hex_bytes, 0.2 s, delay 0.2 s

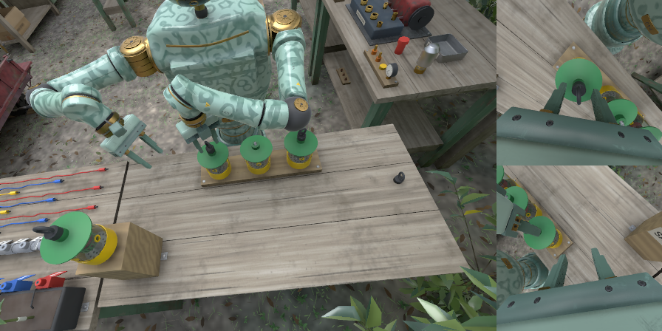R -348 522 355, 43 88 -20, -43 0 -90, 46. L -203 573 426, 0 100 0, 82 0 57, 47. Base. Camera 1581, -11 86 50, 99 12 0

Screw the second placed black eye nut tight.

8008008008008008009587FB7FA7F980380247A91C800800800
